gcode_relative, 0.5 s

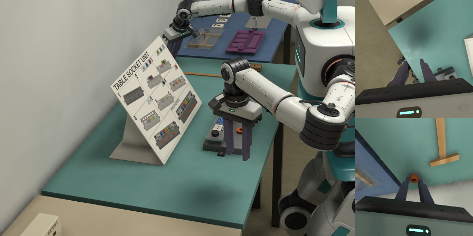R 611 -633 29, 31 -31 -90, 70 71 0, 31. L 343 278 119, -1 -4 -100, 82 -57 1, 43. Base. Camera 375 1555 965, 9 -87 -49, -100 -7 -7

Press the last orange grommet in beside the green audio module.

T1 G91 G1 X0.0 Y0.0 Z0.0 A0.0 B0.0 C0.0 S21.1
T2 G91 G1 X5.2 Y44.2 Z2.9 A1.1 B-0.7 C-0.1 S42.6
